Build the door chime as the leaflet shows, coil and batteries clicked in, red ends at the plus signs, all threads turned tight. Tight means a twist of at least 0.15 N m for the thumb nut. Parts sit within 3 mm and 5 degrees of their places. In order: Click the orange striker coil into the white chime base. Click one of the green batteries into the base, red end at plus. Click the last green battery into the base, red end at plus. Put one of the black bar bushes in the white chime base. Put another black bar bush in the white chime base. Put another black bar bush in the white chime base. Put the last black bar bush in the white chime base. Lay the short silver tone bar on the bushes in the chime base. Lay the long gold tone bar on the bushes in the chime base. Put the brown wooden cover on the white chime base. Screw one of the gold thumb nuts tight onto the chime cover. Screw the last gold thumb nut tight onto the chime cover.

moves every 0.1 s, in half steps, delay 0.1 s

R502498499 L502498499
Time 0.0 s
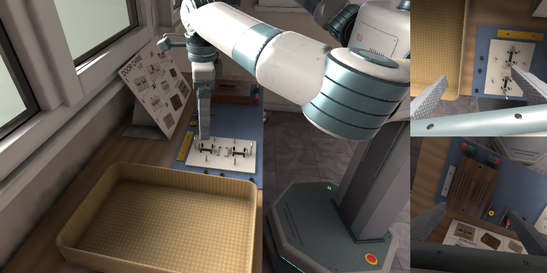C537 R526580523500600500506500400128e580526588 L499598394500600500494500600128e550540326

B495500500
B483500500
B470500500
L512492499 B467500500
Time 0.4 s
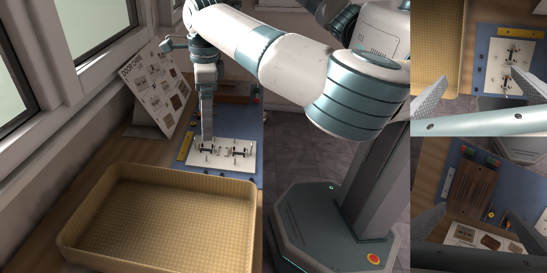C537 R531581523501600500506500400128e586526588 L505598394501600500494500600128e556540326

B475500500
hold
hold
hold
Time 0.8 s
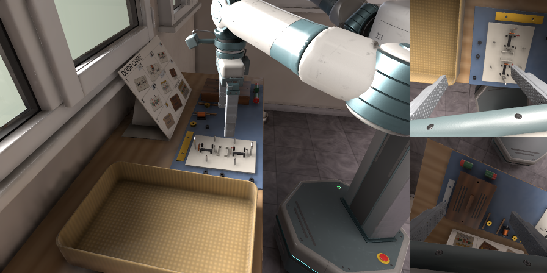C537 R538581524500600500506500400128e592526588 L512598395500600500494500600128e563541327

hold
R514490498
hold
hold
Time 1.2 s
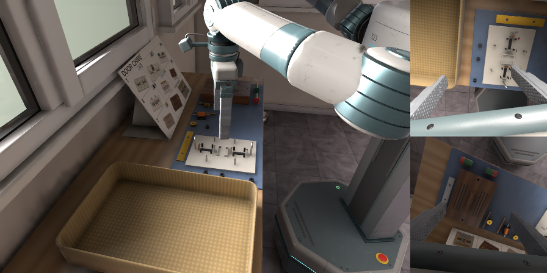C537 R539580524500600500506500400128e592526588 L512597395500600500494500600128e562540326

hold
hold
hold
hold
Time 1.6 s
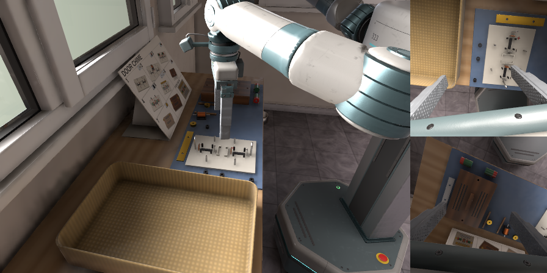C537 R538580524500600500506500400128e592526588 L512598395500600500494500600128e562540327

R498506492 L508498485
R487518483 L514498469
R472540466500502500500 L527500440
R457558452 L540500412
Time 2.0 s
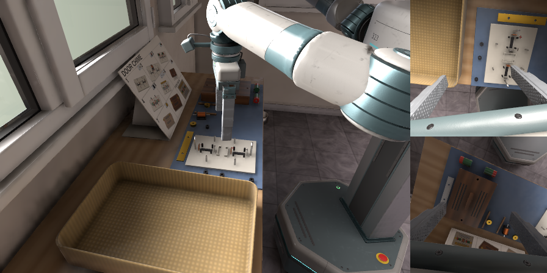C537 R536583522500600500506500400128e590526587 L513598391500600500494500600128e565541323

R445576437 L551500386
R436588429501502502460e419510442 L557498372
R433594423501502502460e415514435 L562498366
R431598424501504502460e414520431 L563498364e596512405
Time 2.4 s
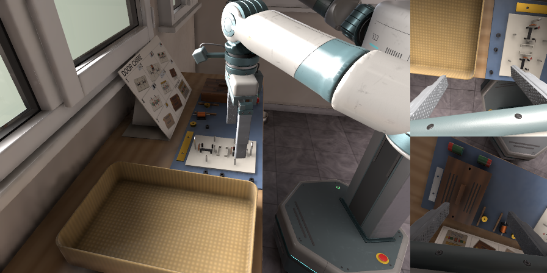C537 R525598510500600500504500400077e578528579 L523598369499600500494500600128e577543307

R431598424499504502460e413528427 L565498361e602514411
R429598424499504502460e414534424 L563498362e604516419
R429598424499504502486e417540419 L563500362e606518425
R429600424e420544416 L563498364
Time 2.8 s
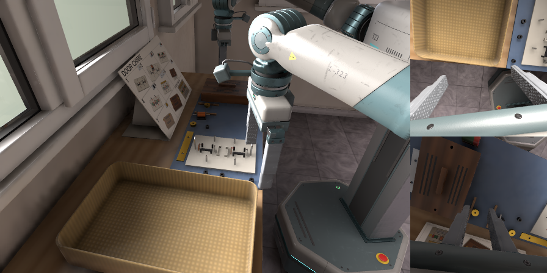C537 R515612499501600500502500400034e565532567 L532598349500600500494500600128e594546293

R429600424 L563498364
R429598424499502502500 L564498366
R434592429 L559498371
R440584436501504502500 L554498383
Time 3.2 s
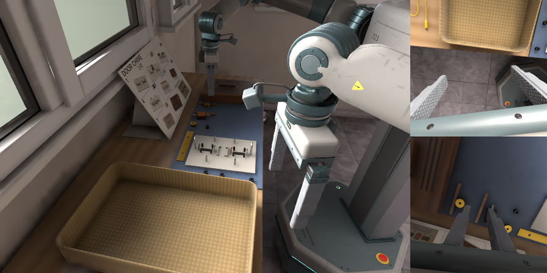C537 R502630485501600500501500400034e553540553 L542598325500600501494499600128e612549283

R453564451 L544498407
R466546466 L532498435
R481524483 L519498465
R492510492
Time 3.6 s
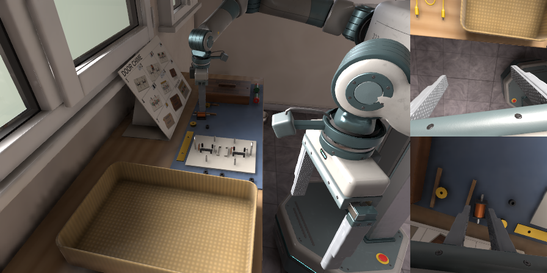C537 R497638480500600501500501400034e547546544 L547598314500600500494500600128e622552279

R498502499
hold
hold
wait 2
R503498503 L503496503
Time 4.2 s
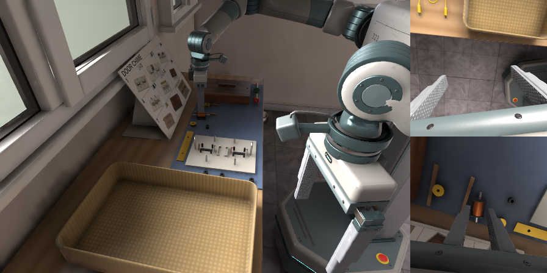C537 R496638479500600501500501400034e547547544 L547598314500600500494500600128e622552279

R504496505 L503494503
hold
hold
R502498501
hold
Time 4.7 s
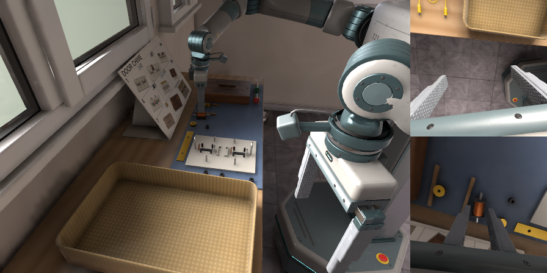C537 R497638479500600501500501400034e547546544 L547598314500600500494500600128e622552279

hold
R502514501
R502530501500502500500
R502544501e493522491
R502544501
R502532501
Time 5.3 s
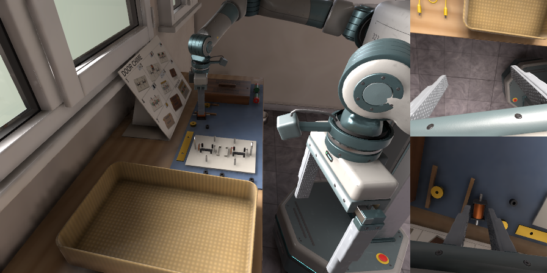C537 R497643479500600501499501400034e546549543 L547598314500600500494500600128e622552279

hold
hold
R501498502498500501466
R502498501
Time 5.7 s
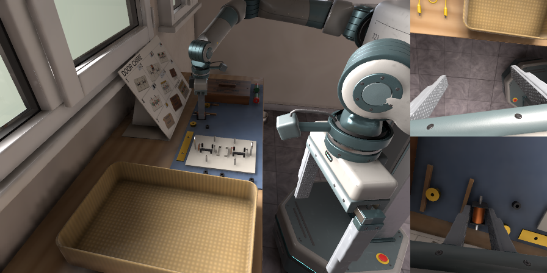C537 R497646479500600501499501400026e546550543 L547598314500600500494500600128e622552279

hold
hold
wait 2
R501486502
R502472499
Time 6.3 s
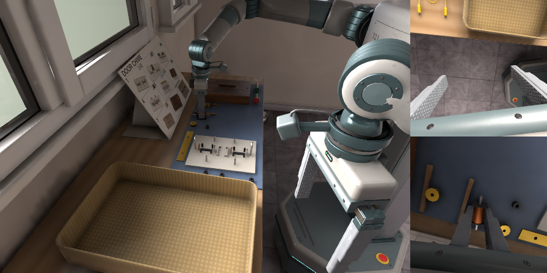C537 R497646479500600500499500400022e546550544 L547598314500600500494500600128e622552279

R502448493500506500500
R508436483500514500500
R512444470500528500500
R517462458500538500500
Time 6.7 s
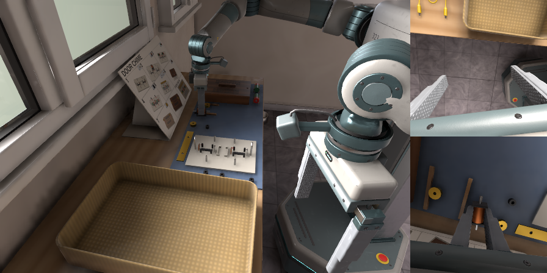C537 R498637477500600500492500400022e547546543 L547598314500600500494500600128e622552279

R519480449500546500500e486484458
R520490447500548500500e485486454
R520492445500550500500e488484456
R520494445500550500500
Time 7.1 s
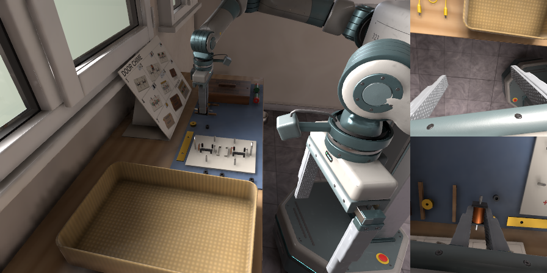C537 R500635468500600501467501406022e545543537 L547598314500600500494500600128e622552279

R520494445498550501500
R520494445498550501500
R520492445498550501500
R520492445500550500500
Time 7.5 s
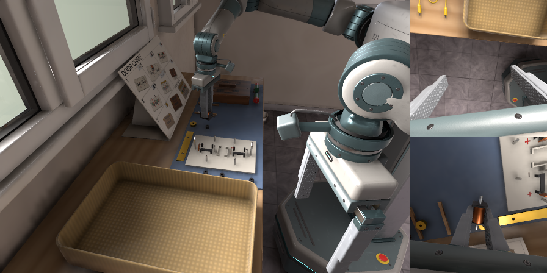C537 R503634460500600500445500417022e543541530 L547598314500600500494500600128e622552279

R520492445500548500500
R520494445500548500500
R520494445498550501500
R520494445498550501500e491490446
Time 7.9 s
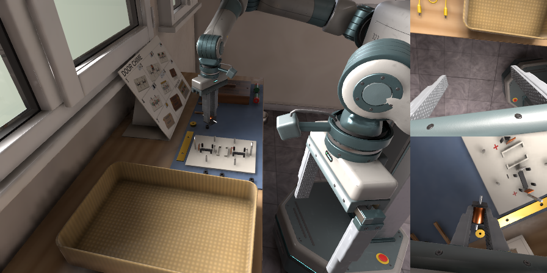C537 R506633450500600500422500438022e542539523 L547598314500600500494500600128e622552279

R520492445498550501500
R522492444500550500500
R522494444500550500500
R520494445500550500500
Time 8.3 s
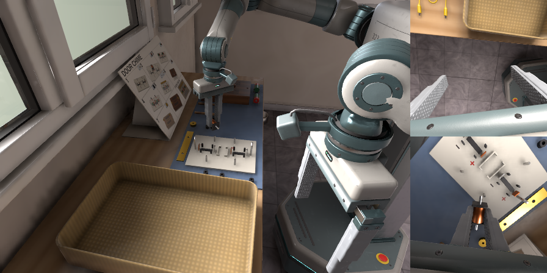C537 R509633441500600500408500462022e541537515 L547598314500600500494500600128e622552279

R520494445500550500500
R520492445500548500500
R520492445500548500500
R520496445499548502500
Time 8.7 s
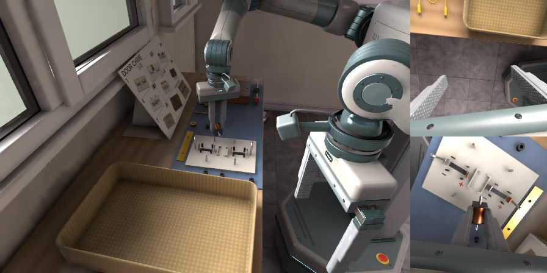C537 R512632432500600500401500485022e540535506 L547598314500600500494500600128e622552279

R520506445499548502500e500496440
R519518449498546501500e500500442
R514526463500534500500e499510452
R510530476500522500500
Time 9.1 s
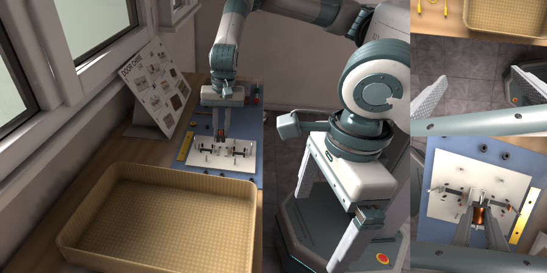C537 R515634423500600500401500514022e541535498 L547598314500600500494500600128e622552279

R506524492
hold
hold
hold
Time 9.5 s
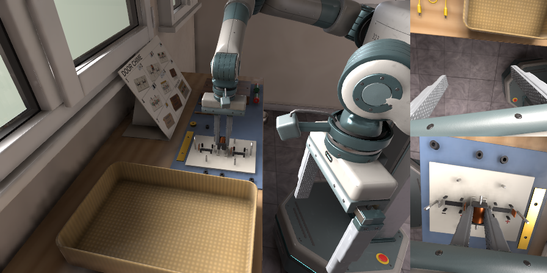C537 R515637421500600500402500519022e540536496 L547598314500600500494500600128e622552279

hold
R502502501
R504506501498502501500
R504510501
R504510501
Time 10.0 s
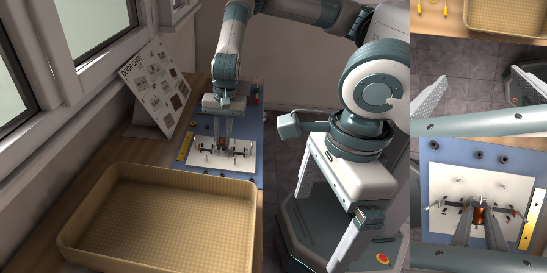C537 R515639421500600500402500519022e540537496 L547598314500600500494500600128e622552279

R503510503
R502512501
R502514501
R502516501
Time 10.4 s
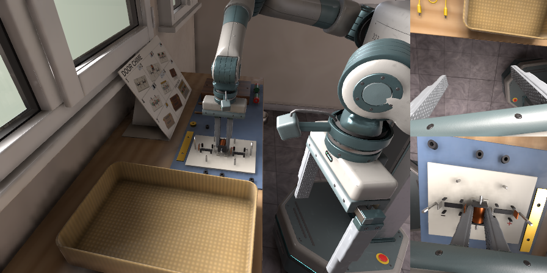C537 R516641421500600500402500519022e540538496 L547598314500600500494500600128e622552279

hold
hold
hold
hold
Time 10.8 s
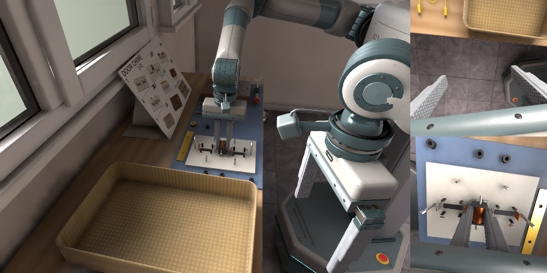C537 R516642421500600499402500519022e540539496 L547598314500600500494500600128e622552279

R502496501
R502486501
R502476501
R501468502
R503474503
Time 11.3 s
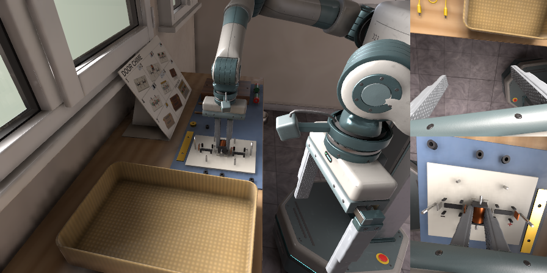C537 R516639421500600500402500519022e540537496 L547598314500600500494500600128e622552279

hold
hold
R501496502
hold
hold
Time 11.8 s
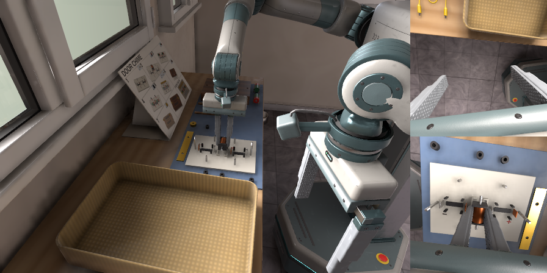C537 R516637421500600500402500519022e540536496 L547598314500600500494500600128e622552279

R501502502
R501508502
R501514502
R502518501
R502520501
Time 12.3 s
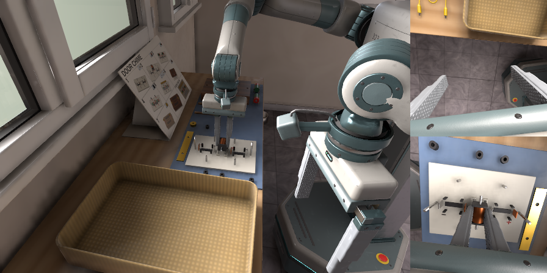C537 R515639421500600500402500519022e540538496 L547598314500600500494500600128e622552279

R502518501
R502512501
hold
hold
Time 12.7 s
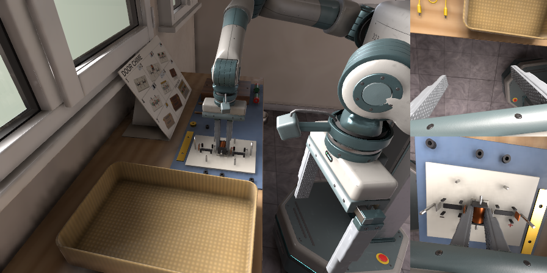C537 R516642421500600500402500519022e540539496 L547598314500600500494500600128e622552279

hold
R501508502
R501518502
R501524502
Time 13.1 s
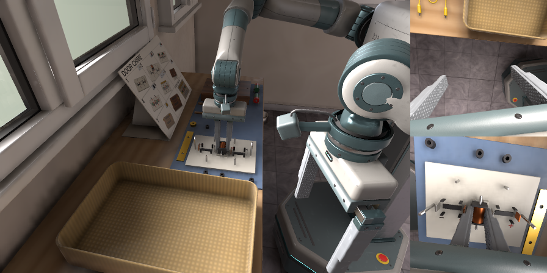C537 R516643421500600500402500519022e539540496 L548597314500600500494500600128e622552279

R501526502
R501528504
hold
hold
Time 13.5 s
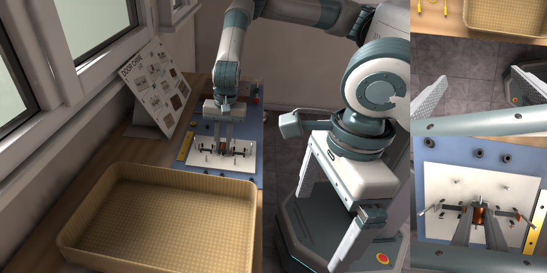C537 R516643421499600499402500519022e539541495 L548597314500600500494500600128e622552279

hold
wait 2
R501508502
R501492502
R501490502
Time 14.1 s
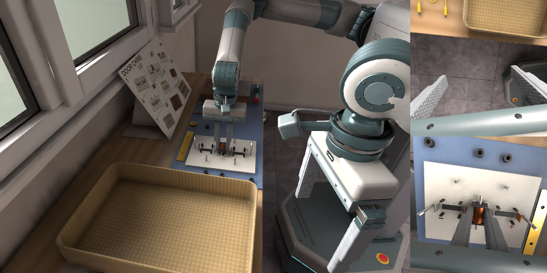C537 R516644421500600500402500519022e539541496 L548598314500600500494500600128e622552279

hold
hold
R505490503
hold
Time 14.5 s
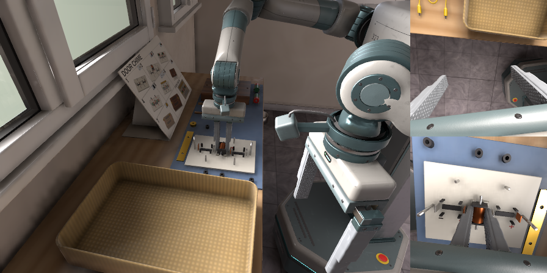C537 R515643421500600500402500519022e539540496 L547598314500600500494500600128e622552279

R502494501
hold
R501498502
R502502501
R502504501500500500510
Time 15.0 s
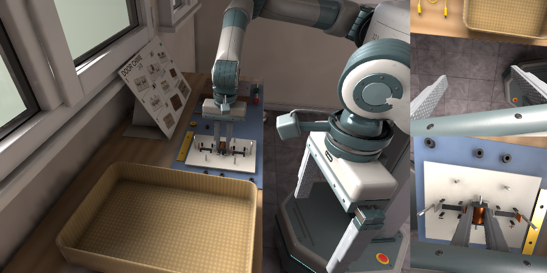C537 R516643421500600500402500519022e539540496 L547598314500600500494500600128e622552279

R502504501500500500505
hold
hold
hold
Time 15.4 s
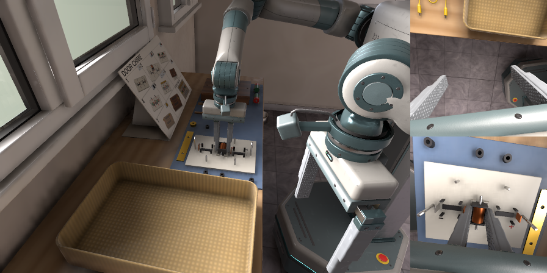C537 R516644421500600500402500519027e539541496 L547598314500600500494500600128e622552279

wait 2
R502486501
R502470501
R504440505e507464504
R506418515e511450516
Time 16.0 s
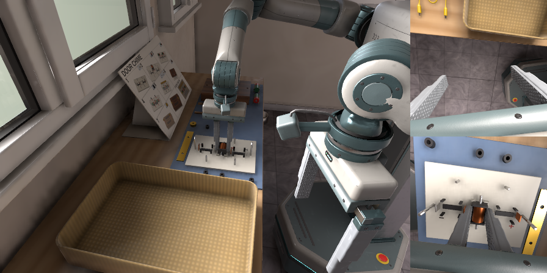C537 R516640421500600500402500519027e540538496 L547598314500600500494500600128e622552279

R521420546e513442546
R539442580e514450579
R554470610e517458603
R558490625500500500506
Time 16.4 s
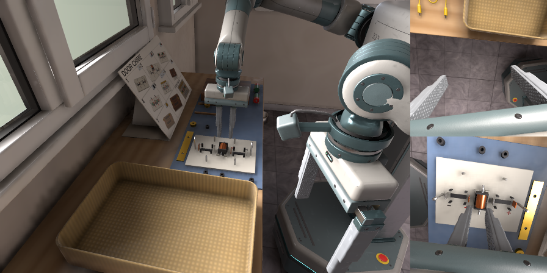C537 R520630431499600500402499519027e542529507 L547598314500600500494500600128e622552279

R562498630
R564502632
R564504632501498498500 L502498501
R564504632e538488614
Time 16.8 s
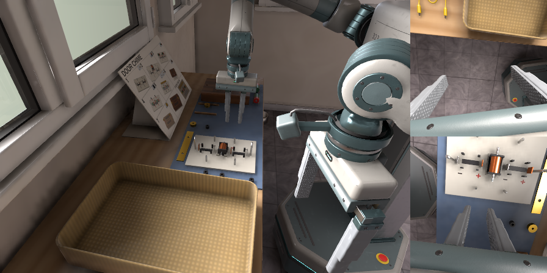C537 R530630452499600499402499519033e547525528 L547598314500600500494500600128e622552279

R564506632
R563506630
R563504630
R563504630e563530634
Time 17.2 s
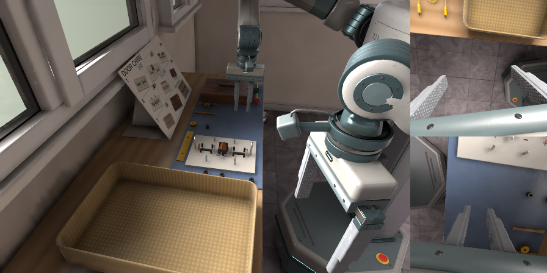C537 R540631473500600499402500518033e555524547 L548598314500600500494500600128e622552279

R564504632e571548640
R564506632e583564647
R562506632e593564638
R563506630
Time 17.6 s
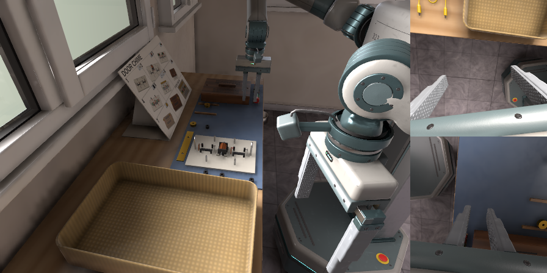C537 R548632491500600499402500518033e568532571 L547598314500600500494500600128e622552279

R559506621e608564617
R553508608e605562601
R539516578
R524522549
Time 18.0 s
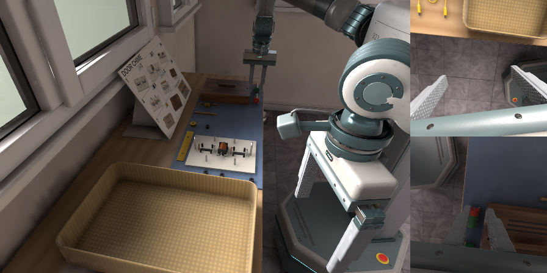C537 R558633512500600499402500519033e586542589 L548598314500600500494500600128e622552279

R511518524
hold
hold
R502500501
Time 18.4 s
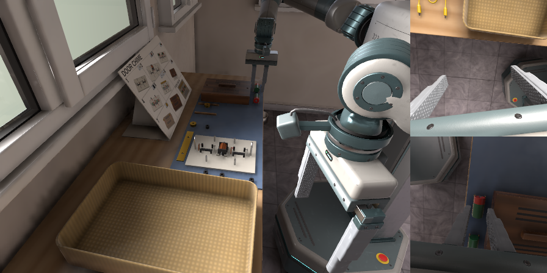C537 R559636515500600500402500518033e588544591 L547598314500600500494500600128e622552279

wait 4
R502500499
hold
hold
R502518499
R502538499
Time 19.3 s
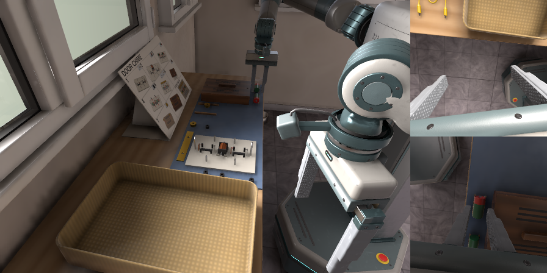C537 R559636515500600500402500519033e588545591 L548598314500600500494500600128e622552279

R502556499
R501558502e487548497
R501544502
hold
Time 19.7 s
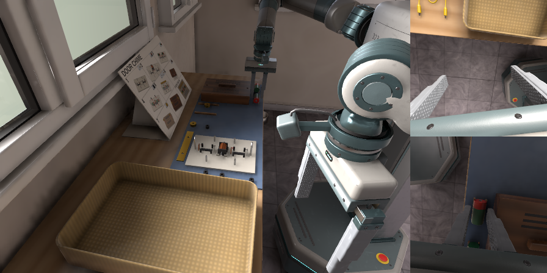C537 R559645515501600500402500518033e586551591 L547598314500600500494500600128e622552279

hold
R502500499501500502467
hold
hold
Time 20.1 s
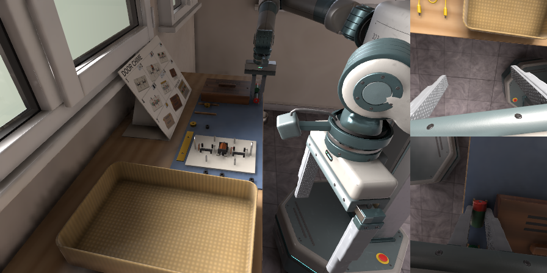C537 R559646515500600500402500519025e585552591 L548598314500600500494500600128e622552279

hold
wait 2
R502486499
R502470499
R502436499
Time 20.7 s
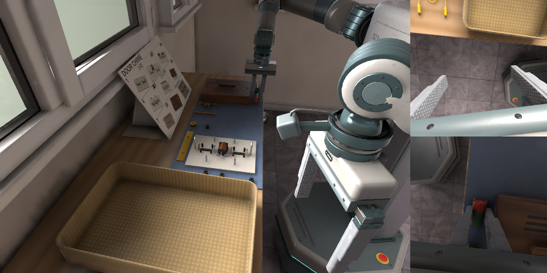C537 R559645514500600500402500518025e586551591 L547598314500600500494500600128e622552279

R499410496500502500500
R492400473500512500500e490444486
R485412446500526500500
R477442417499538498500
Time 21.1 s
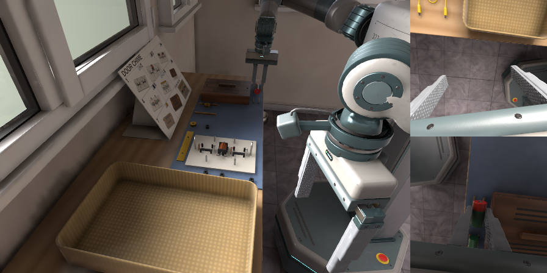C537 R558629510499600500404499526025e585544589 L548597314500600500494500600128e622552279

R470474402499546498500
R468494395500550500500
R468504393498550501500e403480398
R470506392499550502500e409482397
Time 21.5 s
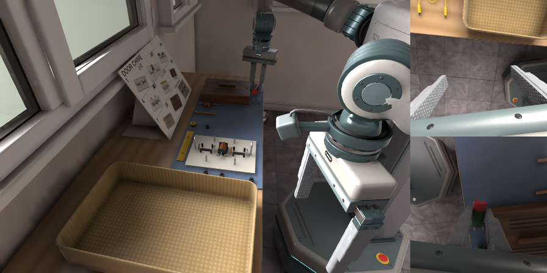C537 R553628495500600501413500549025e569539575 L547598314500600500494500600128e622552279

R470506392499552502500e416484395
R470506392498552501500e424488393
R468508393498552501500
R468506393498552501500
